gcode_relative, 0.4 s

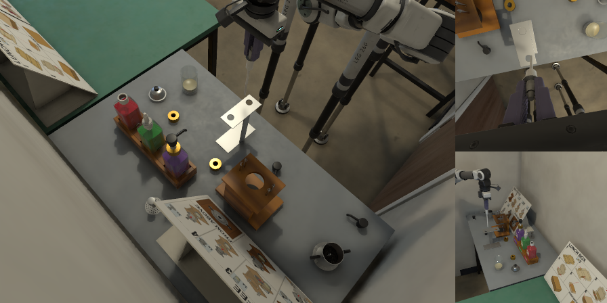R 563 23 353, 0 0 -100, -1 -100 0, 12. Base. Camera 1008 329 899, -36 -27 -89, -69 72 6

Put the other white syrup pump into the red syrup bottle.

G91 G1 X72.8 Y-73.8 Z4.2 A0.0 B0.0 C0.0 S0.0
